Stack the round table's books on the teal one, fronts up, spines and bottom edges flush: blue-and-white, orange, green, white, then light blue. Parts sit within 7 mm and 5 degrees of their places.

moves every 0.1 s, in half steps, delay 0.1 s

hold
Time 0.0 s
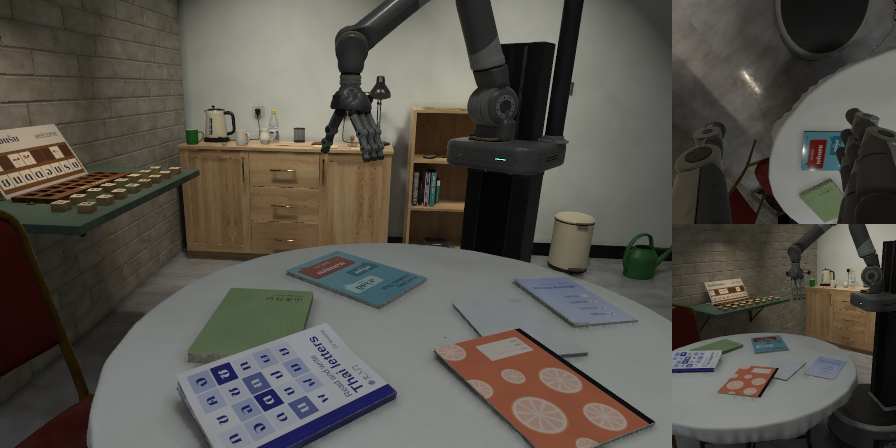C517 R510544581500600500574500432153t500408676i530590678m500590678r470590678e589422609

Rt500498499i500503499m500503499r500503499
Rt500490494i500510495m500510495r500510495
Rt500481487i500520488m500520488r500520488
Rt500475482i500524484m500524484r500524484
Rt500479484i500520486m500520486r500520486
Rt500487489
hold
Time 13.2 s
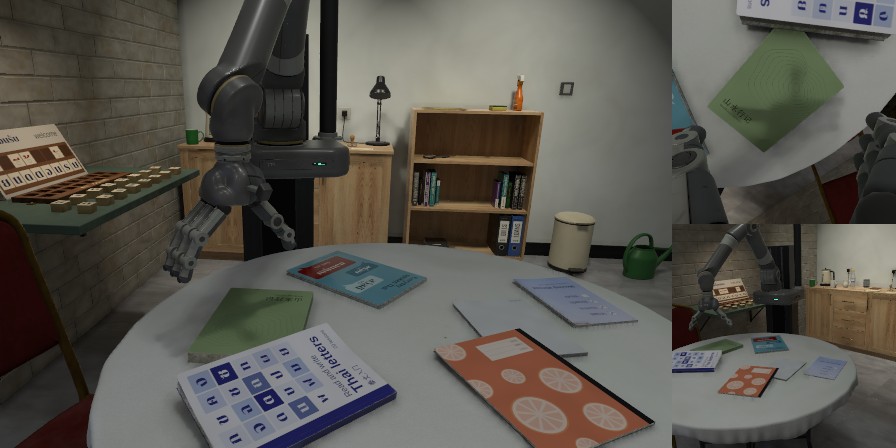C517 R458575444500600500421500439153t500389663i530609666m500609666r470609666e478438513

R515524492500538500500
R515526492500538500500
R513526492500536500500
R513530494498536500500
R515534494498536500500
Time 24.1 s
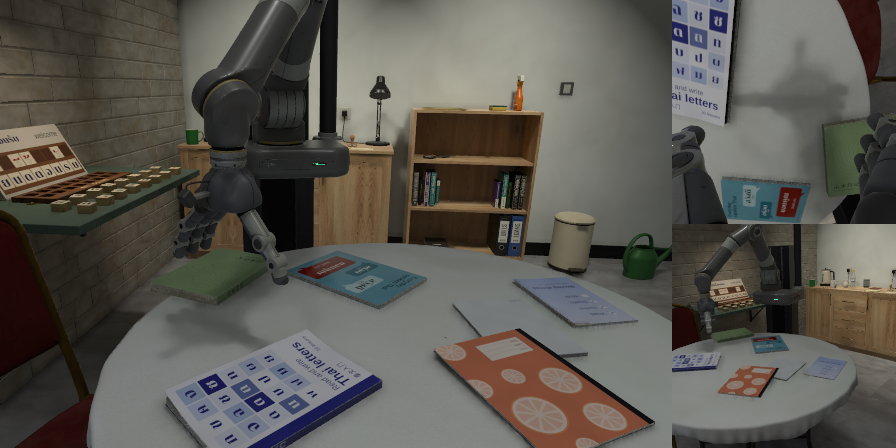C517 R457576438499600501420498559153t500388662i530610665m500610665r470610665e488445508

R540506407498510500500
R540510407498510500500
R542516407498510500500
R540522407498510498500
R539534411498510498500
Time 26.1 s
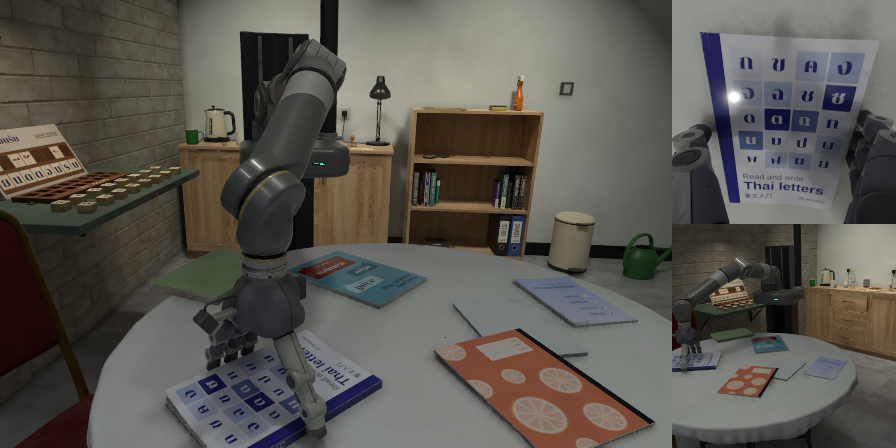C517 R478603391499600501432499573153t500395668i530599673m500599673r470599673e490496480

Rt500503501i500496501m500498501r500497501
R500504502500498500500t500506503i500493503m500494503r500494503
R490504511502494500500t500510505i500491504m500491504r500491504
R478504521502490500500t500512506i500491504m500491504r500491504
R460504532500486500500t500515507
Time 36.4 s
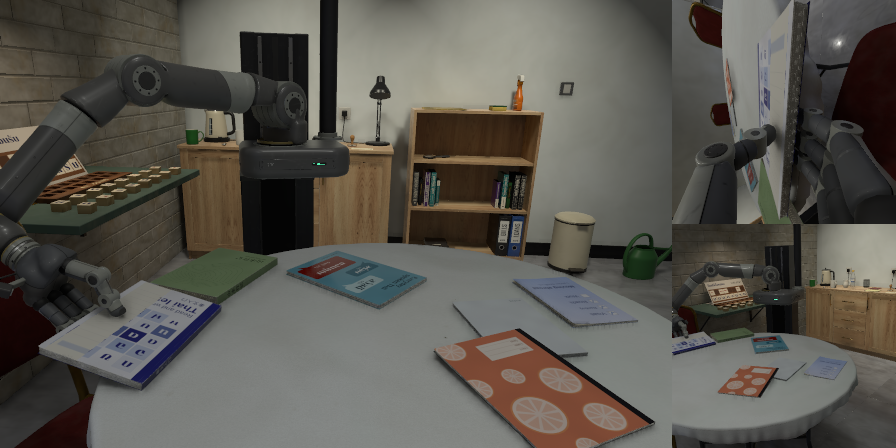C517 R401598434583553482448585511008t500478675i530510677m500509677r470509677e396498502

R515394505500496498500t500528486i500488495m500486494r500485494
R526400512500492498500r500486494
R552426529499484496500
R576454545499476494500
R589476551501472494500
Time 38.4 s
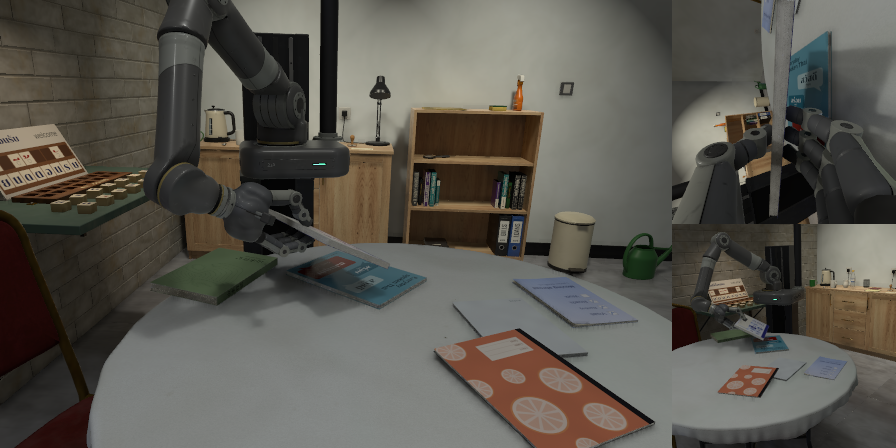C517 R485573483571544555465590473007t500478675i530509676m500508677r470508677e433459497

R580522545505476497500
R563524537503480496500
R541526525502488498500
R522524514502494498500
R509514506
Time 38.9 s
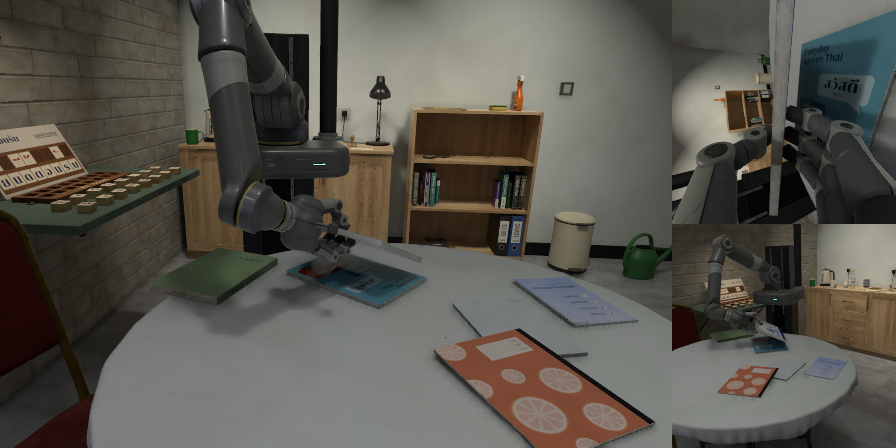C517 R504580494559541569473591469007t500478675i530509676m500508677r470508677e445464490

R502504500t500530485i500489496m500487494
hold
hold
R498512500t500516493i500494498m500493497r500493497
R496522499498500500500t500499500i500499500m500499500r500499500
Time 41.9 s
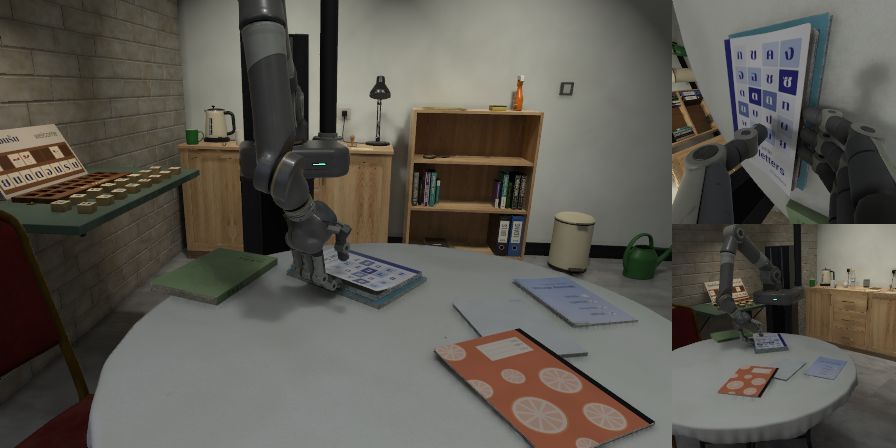C517 R501595489537582544447557438044t500465676i530533678m500533678r470532678e462449499

hold
R495488495t500496500i500504500m500504500r500505500
R490472488t500487500i500514500m500514500r500514500
R490456486t500479500i500522500m500522500r500521500
R494448489t500473500i500526500m500526500r500526500
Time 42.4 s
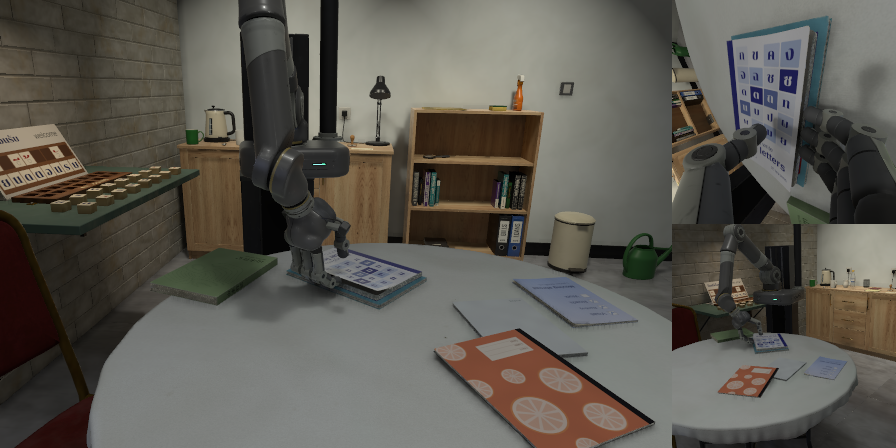C517 R500593488537582544447557438050t500462676i530536678m500536678r470536678e461448500

R502446488498500500500t500471500i500527500m500527500r500527500
R510450486498502502500t500470500i500524500m500524500r500528500
R522460477495504503500t500470499i500528499m500528499r500525499
R534474465493506503500t500472498i500528497m500528497r500528497
R539484460493508503500t500475493i500529491m500529491r500527491
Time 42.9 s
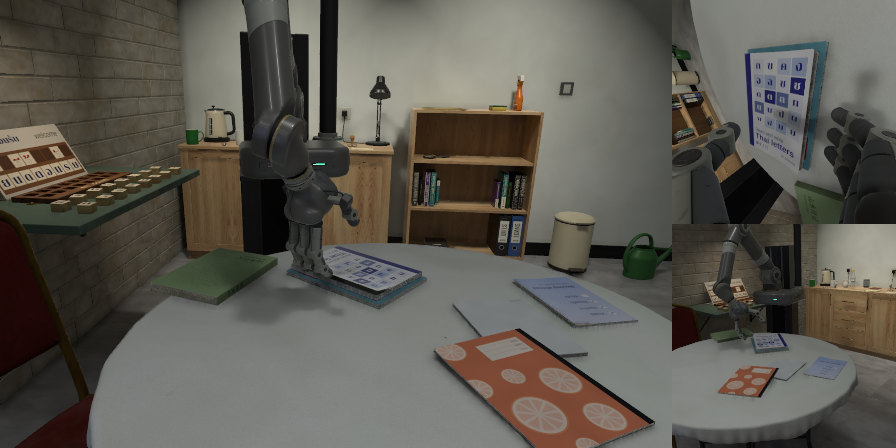C517 R502579484536584541445555437128t500423677i530575679m500575679r470576679e463439509

R539488458493508505500t500474487i500527486m500526486r500528486
R541490458491508505500t500476484i500521486m500521486r500521486
R541494460491510505500r500514490
R539496460491510505500
R541496458491508505500
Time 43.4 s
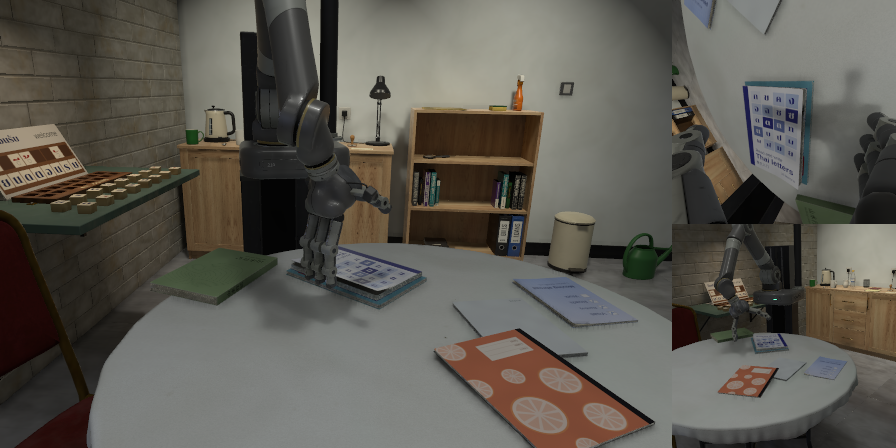C517 R513576472535588532438548438153t500389663i530612664m500612664r470612664e469439510

R541498458491508507500
R541498458491508507500
R541498458491508505500
R541500458491508505500
R541500458491508507500
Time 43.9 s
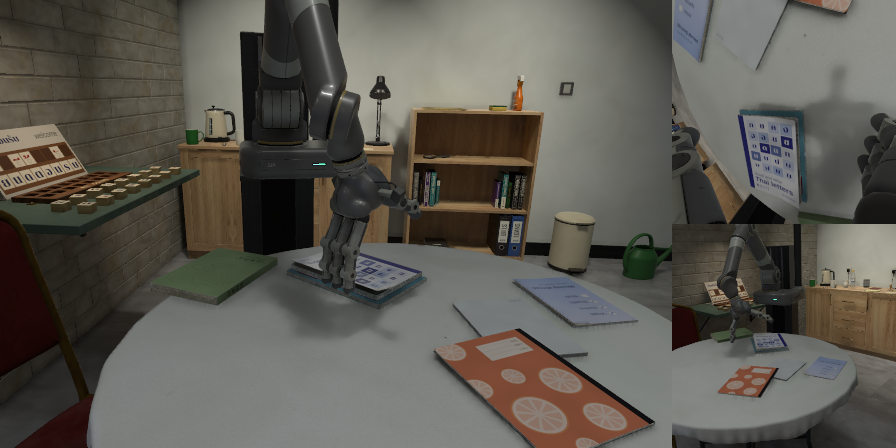C517 R524576460532592523430539440153t500384659i530613663m500614662r470613663e477441509

R541500460491508507500
R541500458491508507500
R541500458491508505500
R539502458493510505500
R539502458491510507500
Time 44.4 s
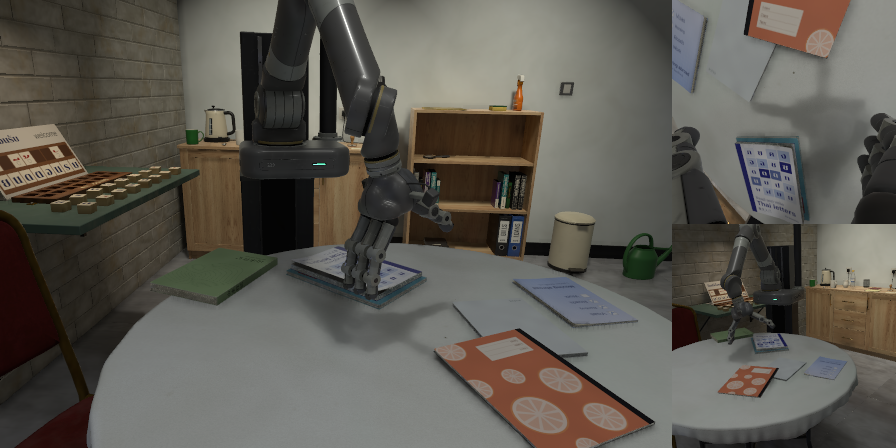C517 R535576448528595514424531443153t500384659i530613663m500614662r470613663e486445507

R541504458491508507500
R543504460491508507500
R541506460493508507500
R541506458493506507500
R541506458491508507500
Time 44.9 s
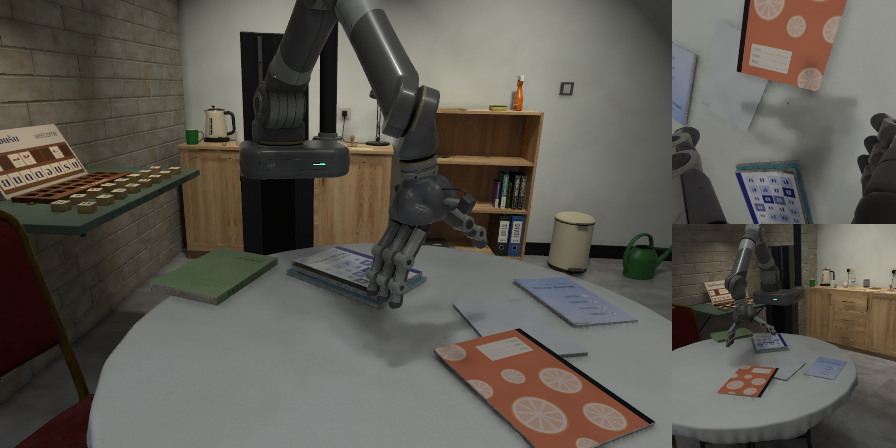C517 R546577436522597505418522448153t500384659i530613663m500614662r470613663e497452505

R541508458491508507500
R539510458493508507500
R539512460493508507500
R541514460493506507500
R541516460493506507500
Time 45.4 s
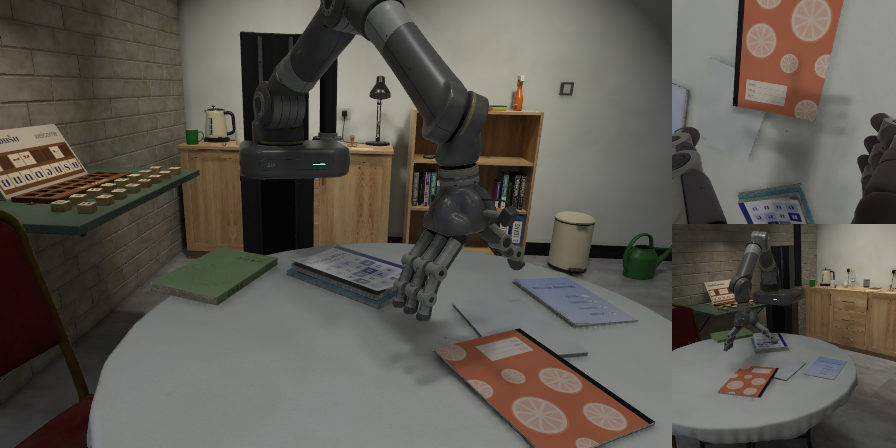C517 R557580424515599498413512453153t500384659i530613663m500614662r470613663e508462503

R539520460493508507500
R537522461493508507500
R536526463493506507500
R534532465493506505500
R531540469493506505500
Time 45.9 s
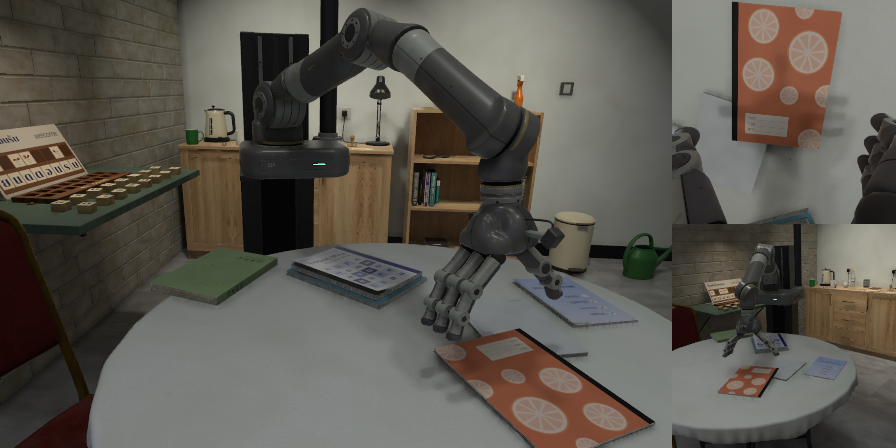C517 R568585413508599491409503458153t500384659i530613663m500614662r470613663e518480500

R525544472493504503500
R519542481496502501500
R510538487498502502500
R505530493
R503524496
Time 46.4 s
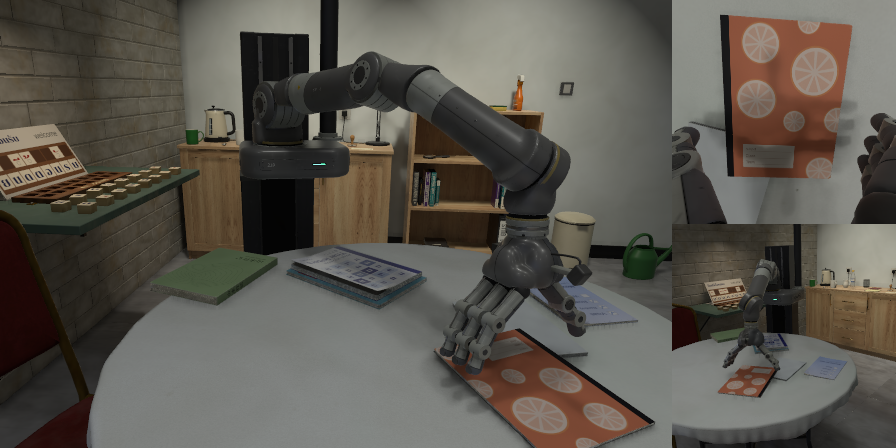C517 R574596407503599488408498462153t500384659i530613663m500614662r470613663e522500496

hold
hold
hold
hold
R500514500t500505504i500495503m500495503r500495503
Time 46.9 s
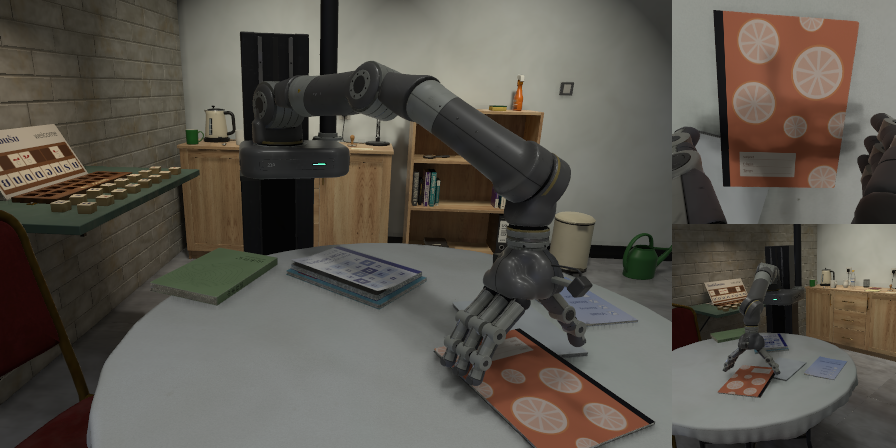C517 R574599406504599487408498462153t500384659i530613663m500614662r470613663e522503496

R500526500t500513510i500488509m500488509r500488509
R500530500i500488509m500488509r500488509
R500522500t500512509i500488509m500487509r500488509
R500516500t500506504i500495504m500494504r500494504
R500510500t500499500i500498501m500498501r500498501
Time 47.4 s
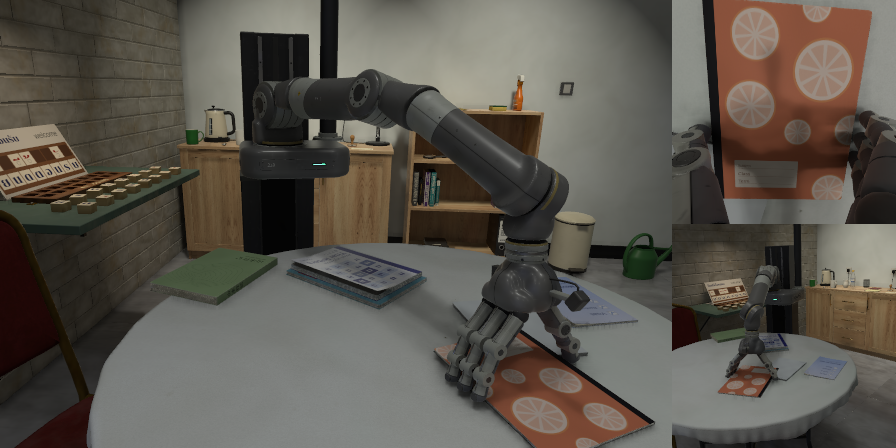C517 R574605406504599487408498462153t500394668i530602671m500602671r470603671e522507495

Rt500504502i500499500m500498501r500495502
R498510500t500509504i500496501m500495502r500492503
R487508496500504500500t500514506i500494502m500493503r500491504
R471508489502510500500
R450510482504516499500t500513507
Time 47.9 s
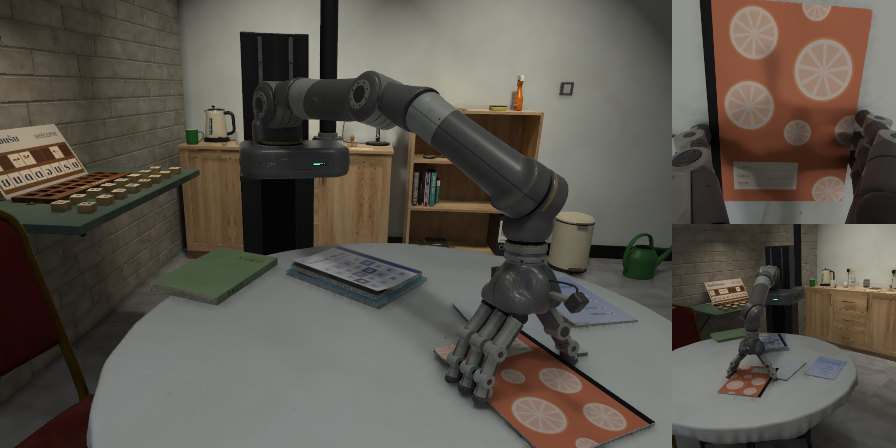C517 R573605406503599487407498463153t500395668i530599673m500600672r470601671e522507495

R433510477504522499500
R415510476504528501500
R402510478504532501500
R393510483506532499500
R392510488506532499500
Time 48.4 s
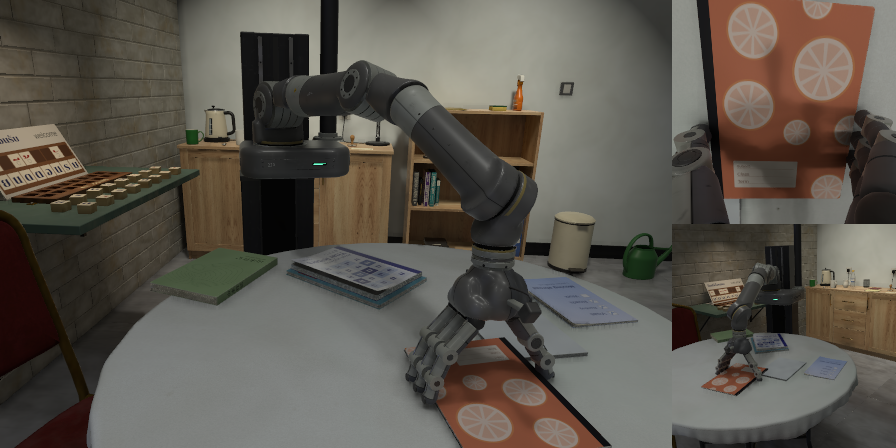C517 R556605401500599489401498483153t500395668i530598673m500600672r470600672e516502492

R393510497506532499500
R392510503504532499500t500509504i500498501m500498501r500496502
R391512509504530499500t500505502i500501500m500501500r500499501e460454487
R392512515506528499500t500501500i500502499m500502499r500501500
R394512519506526499500
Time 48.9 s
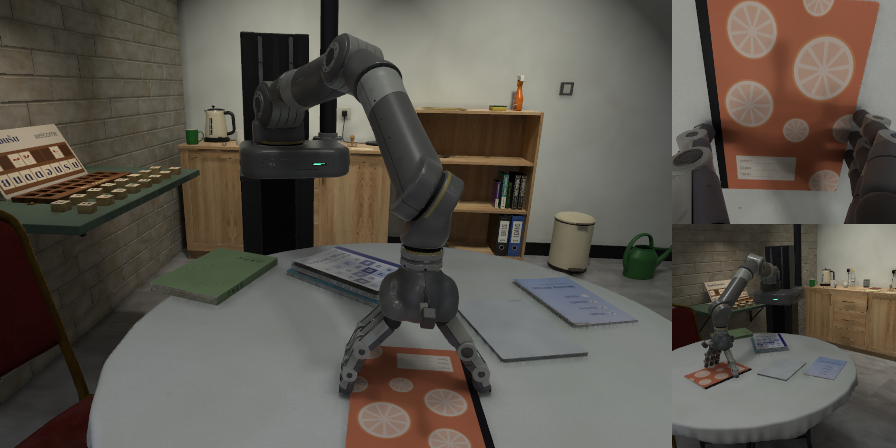C517 R528605400498600494401499512153t500397669i530597673m500599673r470599672e507490489

R395510523506524499500t500502501
R396510528507520497500t500503502i500500501
R396510530505516497500m500499501r500499501
R397510534502512498500
R399510538502510498500
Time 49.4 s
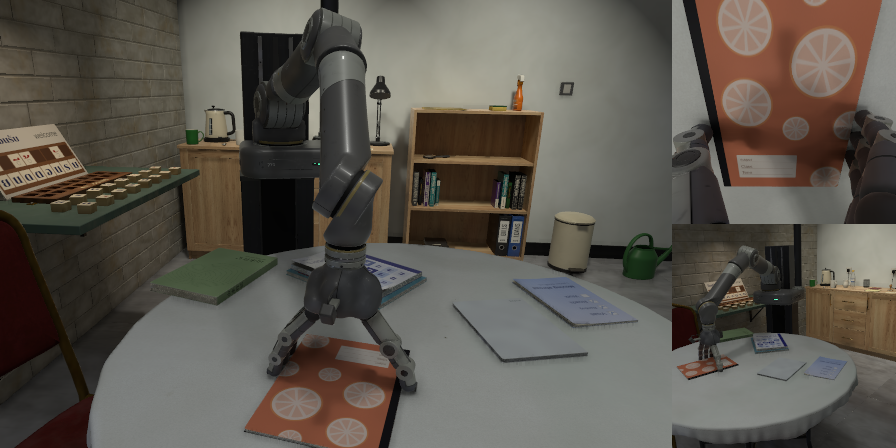C517 R502605407499600499405499531153t500395668i530599673m500600672r470600672e497479488

R398510540502508498500
R399510538500506498500
R398510540
R398510542
R400510542503502496500
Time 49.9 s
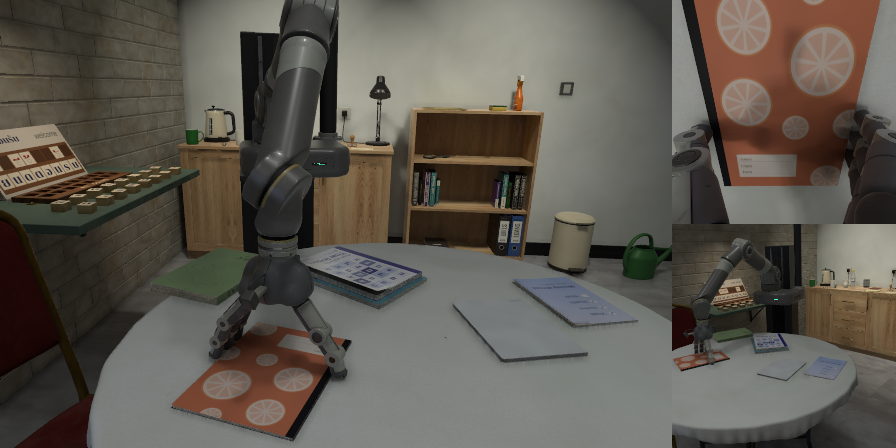C517 R476605416498600499407499537153t500395668i530599673m500599673r470600672e486469488

R400510540
R400510540
R402510543500500498500
R400510540500498498500
R400510540500494498500e420488503
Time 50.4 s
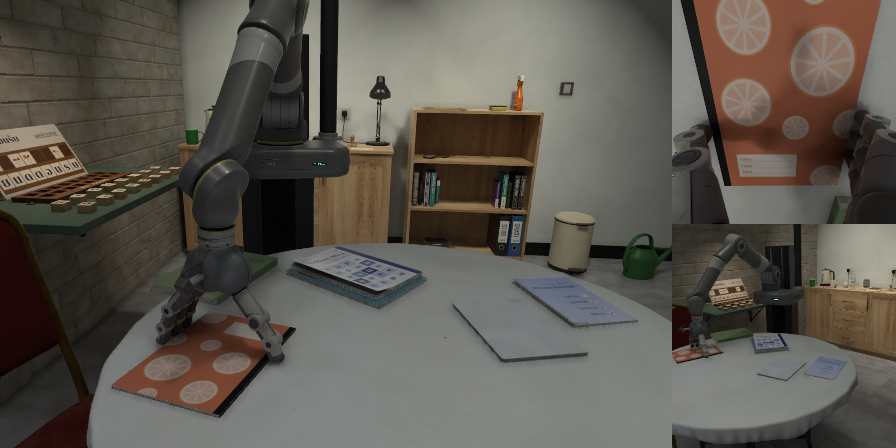C517 R451605426498600500407499537153t500395668i530599673m500599673r470600672e472463489

R399510538500492498500e418490505
R399510536501488496500e424496504
R410510530501486496500e431500503
R423510524500486498500e439502504
R440506519500488500500t500505503i500499500m500499500r500498501e453502504
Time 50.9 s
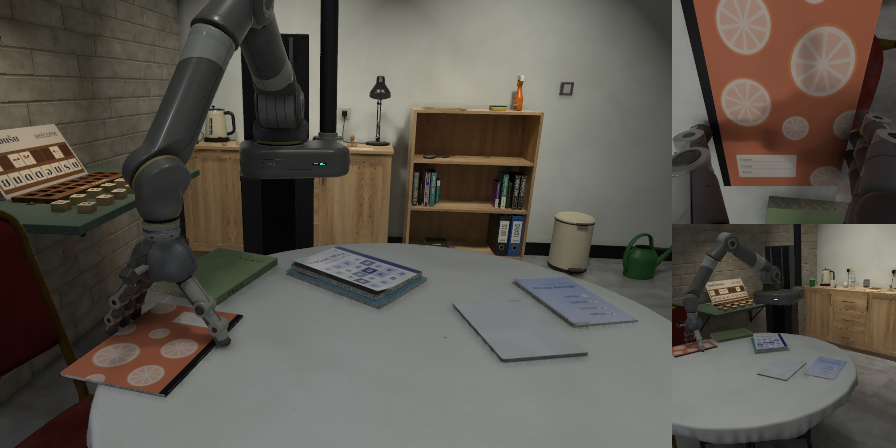C517 R426606435499600500404500528153t500394667i530599673m500599673r470600672e454460491

R457504513502490502500
R478504509502494502500
R491504505
hold
hold
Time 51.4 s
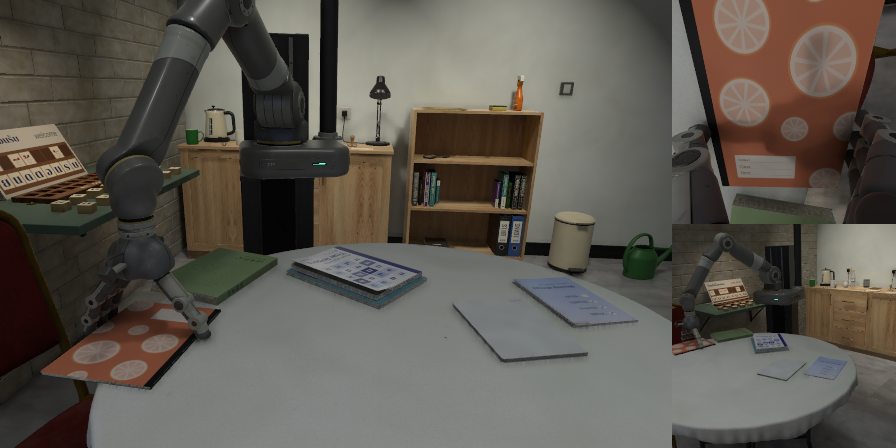C517 R417606438501600500402501521153t500393667i530598673m500599673r470599673e446460492

R498498502t500503502r500499500
R498494502t500499500r500499500
R498488502t500498499i500502499m500502499r500502499
R501482496t500496497i500503498m500503498r500504498
R501476484500500500500t500498498i500507496m500506496r500507496
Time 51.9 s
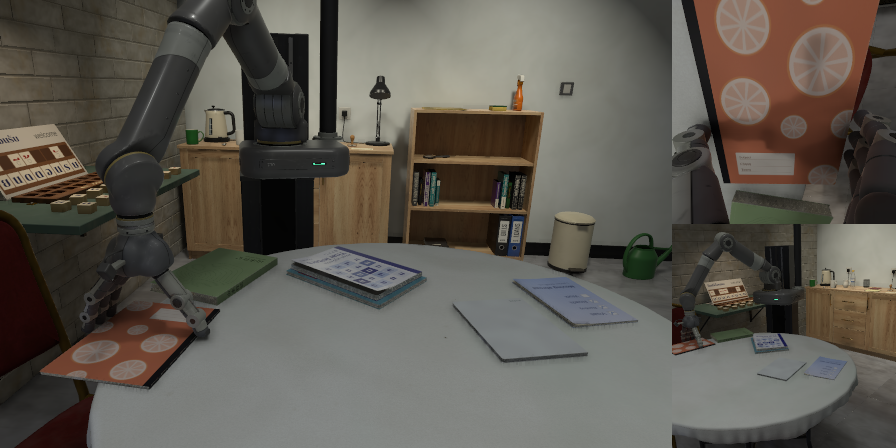C517 R416604438500600500402500521153t500392667i530599673m500599672r470600672e447459493

R500476476t500499499i500506496r500506496
R501486482i500505496m500505497
R501496494
Ri500502499
hold
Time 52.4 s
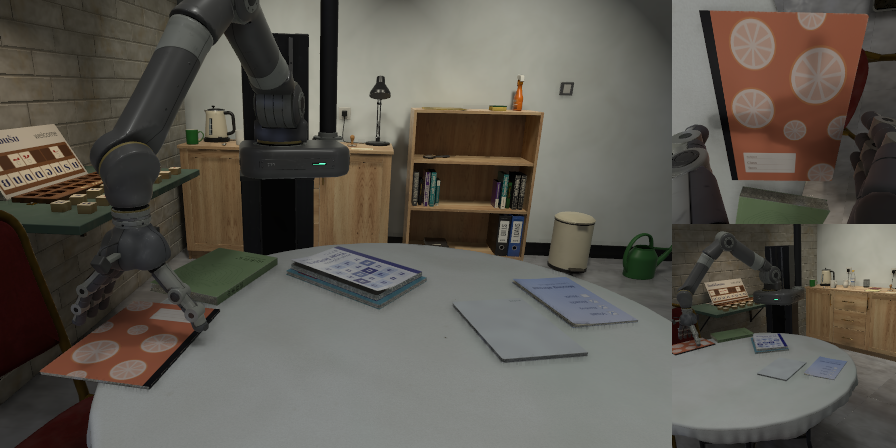C517 R417600434500600500402500521153t500391665i530605668m500606668r470606668e448458493

R498498500t500505504i500498502m500496503r500494504
R494494501499500496500t500513509i500488508m500488508r500487509
R488488502499498492500t500513509i500487508m500488508r500487508
R484486501497498491500t500515508i500488508m500487507r500487507
R486486500497500491500t500516504i500488504m500487504r500486503
R486486502498500489500t500513502i500488502m500488502r500488501
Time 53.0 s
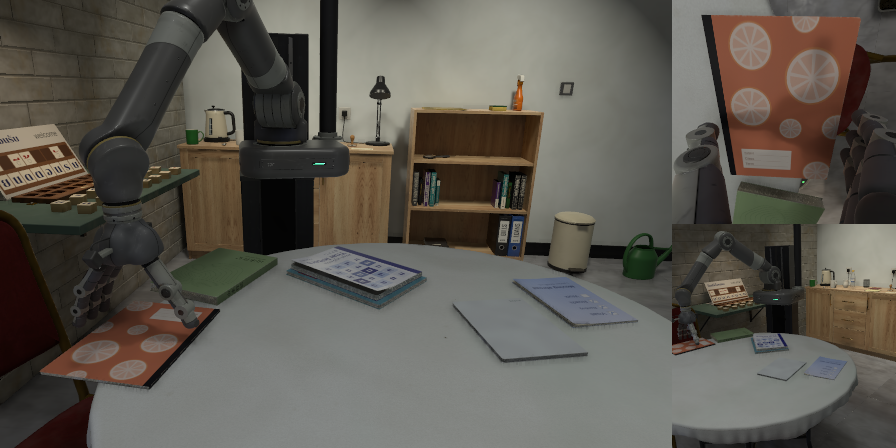C517 R414598434504600499402504520153t500402673i530595676m500595676r470594676e443457495

R482486501498498488500t500505501i500489501m500488501r500488501
R482486501498498488500t500493499i500488500m500488500r500488500
R484486499498500488500t500491499i500488500m500488500r500488500
R484488499498500488500t500499500i500488500m500489500r500488500
R482492499498500488500t500512501i500488500m500489500r500488500
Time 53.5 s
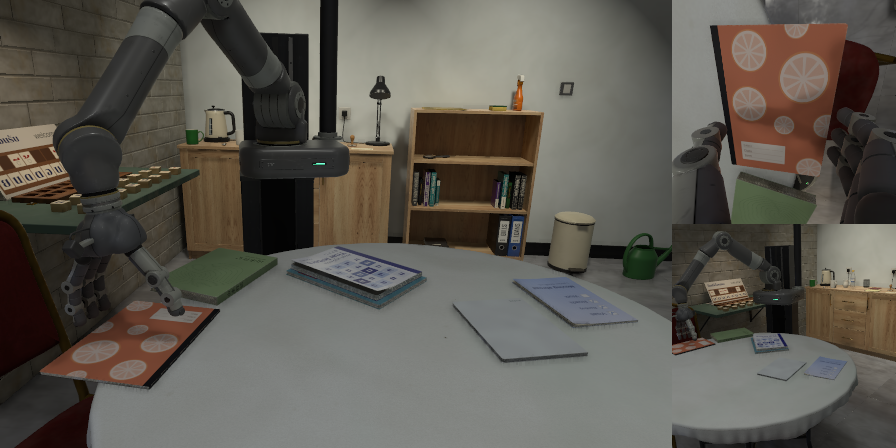C517 R410594434515599497403515519144t500408675i530576678m500575678r470574678e434456498

R480494499498500488500t500514501i500488500m500488500r500488500
R480494499498498488500t500512500i500488500m500488500r500488500
R484494499498498488500t500511499i500488500m500488500r500488500
R484494499498500486500t500512499i500488500m500488500r500488500
R482494499496500485500t500513499i500488500m500488500r500488500
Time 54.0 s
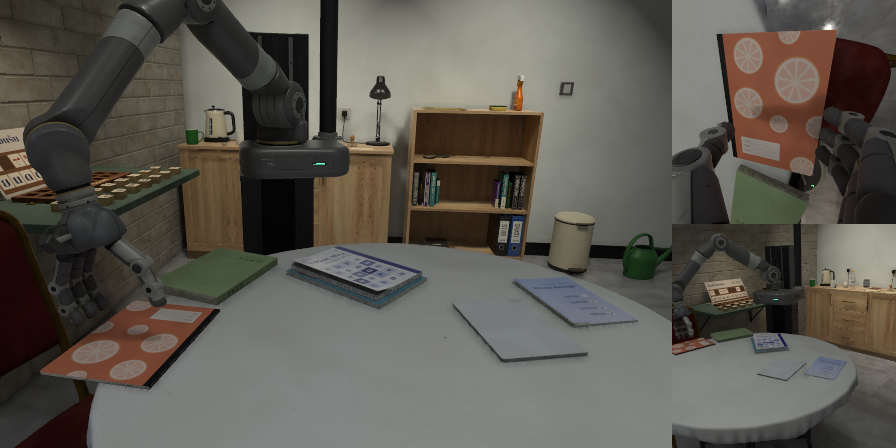C517 R405592434526596495405527518113t500422676i530559678m500558678r470557678e425459500

R480496501496500485500t500513500i500488500m500488500r500488500
R482498501498500486500t500514500i500488500m500488500r500488500
R482500499498500486500t500514500i500488500m500488500r500488500
R484502499496500485500t500513500i500488500m500488500r500488500
R484504499496500485500t500512500i500489500m500495500r500495500
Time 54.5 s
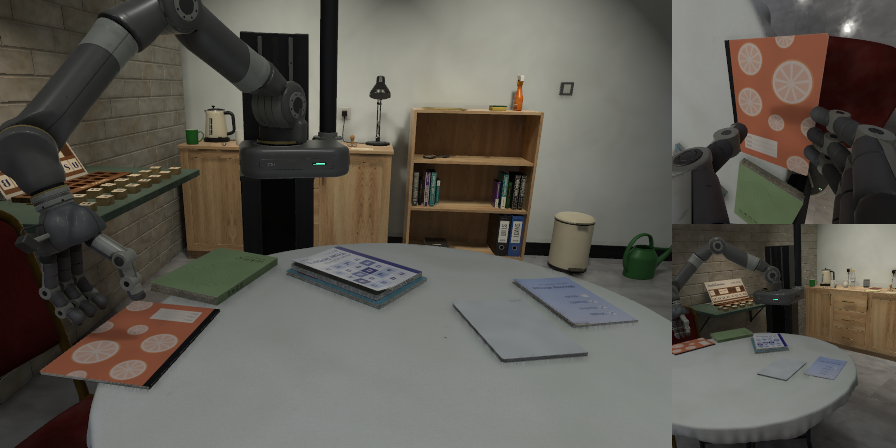C517 R401591434539592493410540517077t500440676i530541678m500541678r470539678e416464502

R486506502496498485500t500512500i500495500m500495500r500495500
R486508500498498486500t500512500i500496500m500496500
R486510502498500486500t500512500
R486512502496500485500t500512500
R488512502496500485500t500501500r500499500
